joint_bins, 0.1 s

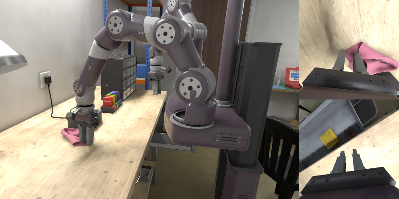R joints 45 1 28 124 -3 33 -19, 232 -367 284, -9 4 -100, 39 92 0, 24. L joints -16 31 39 79 0 30 -94, 459 75 170, 1 0 -100, 94 -35 1, 27. Torso joints 773. Base. Camera 105 785 562, 14 -95 -27, -99 -16 4

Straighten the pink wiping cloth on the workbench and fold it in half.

128 128 128 128 128 128 128 66 128 129 128 127 128 128 128 73 128 128 128 128
